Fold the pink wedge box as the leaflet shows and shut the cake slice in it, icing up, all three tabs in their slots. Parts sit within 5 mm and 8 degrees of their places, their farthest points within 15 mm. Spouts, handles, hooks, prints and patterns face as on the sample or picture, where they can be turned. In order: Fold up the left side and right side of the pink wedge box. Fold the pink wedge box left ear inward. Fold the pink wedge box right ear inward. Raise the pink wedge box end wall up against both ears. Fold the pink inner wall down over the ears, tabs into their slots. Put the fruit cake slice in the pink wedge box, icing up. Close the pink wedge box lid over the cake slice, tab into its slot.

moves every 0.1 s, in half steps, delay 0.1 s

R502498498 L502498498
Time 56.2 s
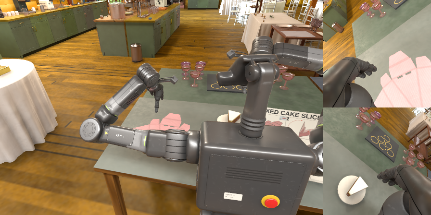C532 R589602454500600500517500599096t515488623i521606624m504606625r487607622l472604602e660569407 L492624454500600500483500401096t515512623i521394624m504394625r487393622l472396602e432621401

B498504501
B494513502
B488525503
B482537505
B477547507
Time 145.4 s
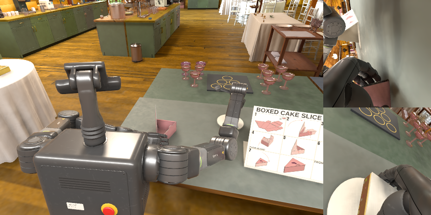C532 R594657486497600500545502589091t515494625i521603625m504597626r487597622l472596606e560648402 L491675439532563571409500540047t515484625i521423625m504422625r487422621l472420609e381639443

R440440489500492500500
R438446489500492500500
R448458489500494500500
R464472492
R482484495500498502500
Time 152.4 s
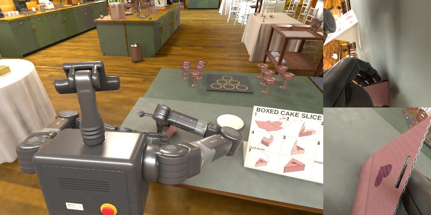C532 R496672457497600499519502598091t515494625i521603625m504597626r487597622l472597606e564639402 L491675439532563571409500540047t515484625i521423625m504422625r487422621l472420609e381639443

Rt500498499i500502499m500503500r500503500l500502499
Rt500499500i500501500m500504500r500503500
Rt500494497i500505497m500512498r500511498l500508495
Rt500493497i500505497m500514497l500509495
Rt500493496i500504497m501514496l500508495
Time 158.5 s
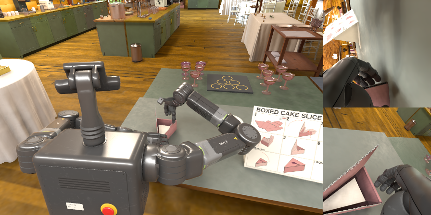C532 R507650460500600500457500590061t515509624i521585625m504585625r488585622l473587609e574628392 L491675439532563571409500540047t515484625i521423625m504422625r487422621l472420609e381639443

R495484484500462500500 L502496502500496500500i500501500m500501500
R495484484500462500500 L506496506500492500500
R495484484500462500500 L509496510500488500500
R495484484500464500500 L509496512500486500500
R493484484500462500500 L509496510500486500500
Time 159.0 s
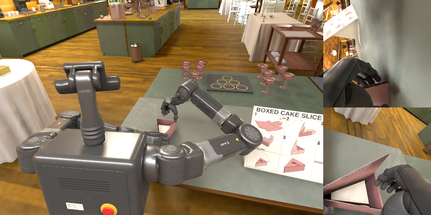C532 R506646457500600500430500571064t515507624i521586625m504586625r488586622l473588609e575628391 L493675441527563573406500535044t515482625i521424625m504423625r487423621l472421609e385641443

R493484484500462498500 L506496506500490500500t500497500i500503500m500502500r500502500l500503500
R493484484500462498500 Lt500495500i500505500m500505500r500505500l500505500
R493484482500462500500 L498496500
R493484482500462500500 Lt500495499m500501500
R495484484500464500500 Lt501487497i500506499m501502499r500504500l500504500
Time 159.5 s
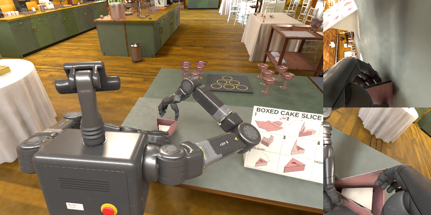C532 R504642452500600500410500544064t515507624i521586625m504586625r488586622l473588609e573628393 L494675443523563574404500529036t515479625i521428625m504428625r487427621l472426609e387641443

R495484484500464500500 Lt500499500i500501500m500501500r500501500l500501500
R493484484500462500500e489492517 Lt500503500i500499500
R493484484500462498500 Lt500504501l500499500
R489484483500466498500 Ll500499500
R471492485498478500500
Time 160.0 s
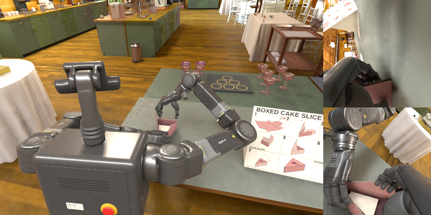C532 R503639449500600500401500512064t515507624i521586625m504586625r488586622l473588609e570627398 L494675443523563574404500529034t515478624i521429625m504428625r487428621l473427609e387641443

R451496488 Lr500501500
R442502491
R448506497
R463514514
R478518531
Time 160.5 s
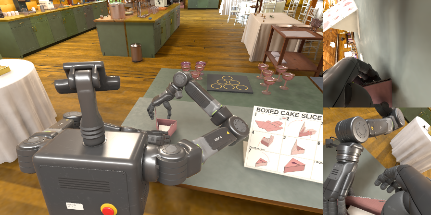C532 R492640447500600500400500505064t515507624i521586625m504587625r488586622l473588609e565628405 L494675443523563574404500529035t515478625i521429625m504428625r487428622l473426609e387641443

R494518540
R506514536
R525510527
R541506518
R548504510
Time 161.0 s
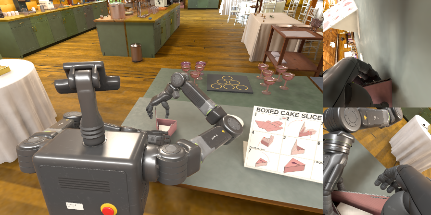C532 R494644456500600499400500505064t515507624i521586625m504587625r488587622l473588609e564630406 L494675443523563574404500529035t515478625i521429625m504428625r487428622l473426609e387641443

R546506506
R542510504 Lr500501500
R540514504
R536520502e517502481
R532526502
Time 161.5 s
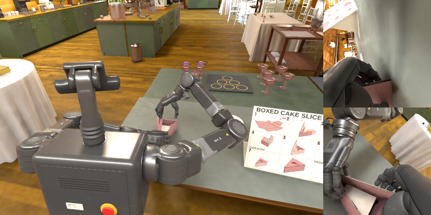C532 R506647458500600500400500505064t515507624i521586625m504587625r488587622l473588609e568630401 L494675443523563574404500529035t515478625i521429625m504428625r487428622l473426609e387641443

R526530501
R518532501
R510530500m500499501
R504526498
R504522498 Lr501500500
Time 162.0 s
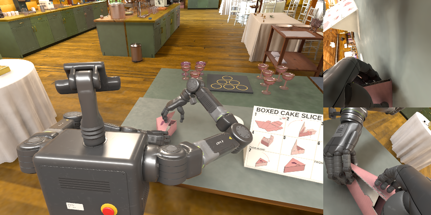C532 R511655458500600500400500505064t515507624i521586625m504587625r488587622l473588609e570633397 L494675443523563574404500529035t515478625i521429625m504428625r487428622l473426609e387641443

R506518498m500499500
R504514500
R504510500 Lr499500500
R502508500 Lr499500500
R500506498500500498500
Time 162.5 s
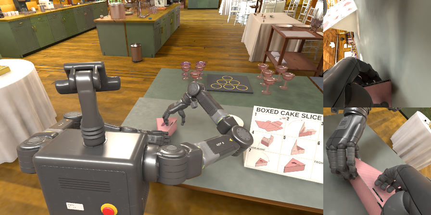C532 R513659459499600500400499505065t515507624i521586625m504587625r488587622l473588609e570635396 L494675443523563574404500529035t515478625i521429625m504428625r488428622l473425609e387641443

R498506498
R498506498 Ll498502500
Rm500497500
hold
hold
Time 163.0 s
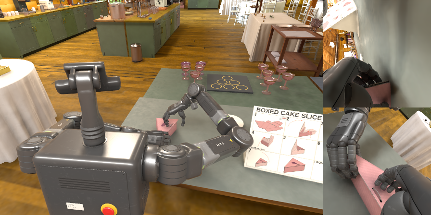C532 R512660459500600500400500505065t515507624i521586625m504587625r488587622l473588609e570635396 L494675443523563574404500529035t515478625i521429625m504428625r487428622l473426609e387641443

R500504498 Lt500505499i500494500m500495500r500494500l498496500
R500506498 Lm500494500l497495500
R500508498 Lt500504500l497495500
R500506498m500497500 Ll498497500
R498508498 Ll499498500
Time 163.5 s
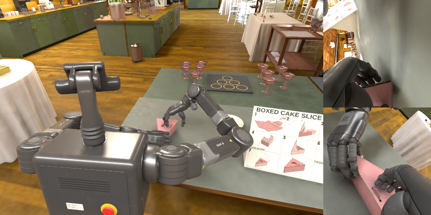C532 R513661459500600500400500505064t515507624i521586625m504586625r488587622l473588609e570636396 L494675443523563574404500529045t515483624i521423625m504423625r487422622l471420609e387641443

R498508498 Ll501500500
R500510498 Ll502501500
hold
R500510498
hold
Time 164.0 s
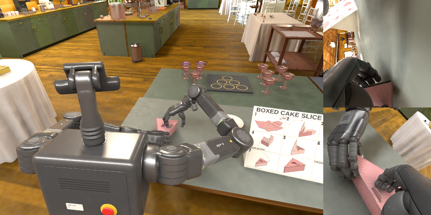C532 R512661459498600500400498505064t515507624i521586625m504586625r488587622l473588609e570636396 L494675443523563574404500529046t515484625i521423625m504422625r487422622l473420609e387641443

Ri500501500m500499501
R500510498
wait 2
R500490498 Lt500506500i500494500m500495500r500494500l500496500
R502470498t500498500i500504500m500502501r500502500 L498496496t500511500i500489500m500489500r500489500l500492500
R512444499500510496500t500492500i500509500m500508500r500508500l500505499 L495494482500502500500t500511500i500489500m500489500r500489500
R524426495500520498500t500487500i500512500m500513500r500512500l500509497 L490490461500504500500
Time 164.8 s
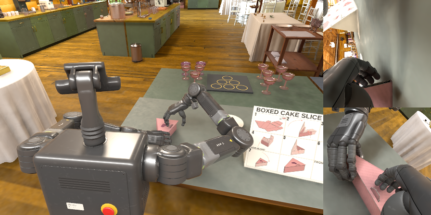C532 R514657459500600500400500507070t515505624i521591625m504589626r488590622l473590609e571634396 L493675442523563574405500530065t515493625i521413625m503413625r487412622l473412609e387642443

R532420494500524500500r500510500l499509497e519460483 L481482443496506502500
R532426496500522500500l499506497 L475472433492508504500l500499500
R520452497500514500500 L471458436486510505500
L469452446482510507500l500498499
L474454463484508505500
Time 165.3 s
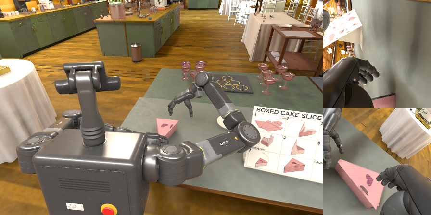C532 R520643458500600500403500522090t515494624i521599625m504599626r487600622l473596606e574627393 L488667427526570566407500537070t515496625i521411625m504410625r487410622l473410609e386637444

R498498500 L481466477488506503500e494462506
L491482488l500499500
L496492496498500502500
hold
hold
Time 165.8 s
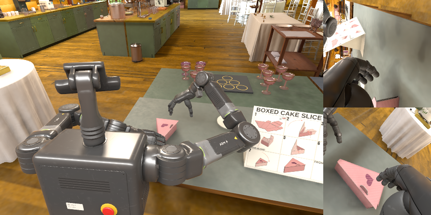C532 R520643458500600500402500522090t515494624i521599625m504599626r487600622l473596606e574627393 L485663423526575561408500539070t515496625i521411625m504410625r487410622l473408608e385631445

hold
hold
hold
hold
hold
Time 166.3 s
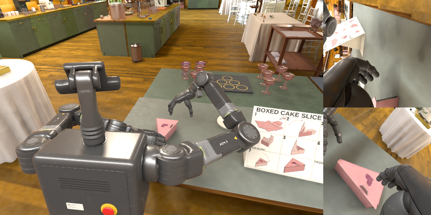C532 R520643458500600500402500522090t515494624i521599625m504599626r487600622l473596606e574627393 L485663424526575561408500539070t515496625i521411625m504410625r487410622l473409608e385631445

hold
hold
hold
hold
hold
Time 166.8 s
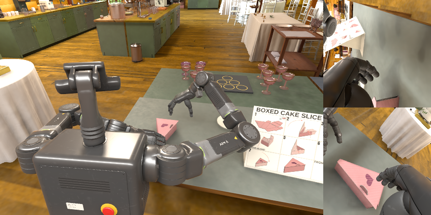C532 R520643458500600500402500522090t515494624i521599625m504599626r487600622l473596606e574627393 L485663424526575561408500539070t515496625i521411625m504410625r487410622l473409608e385631445

done
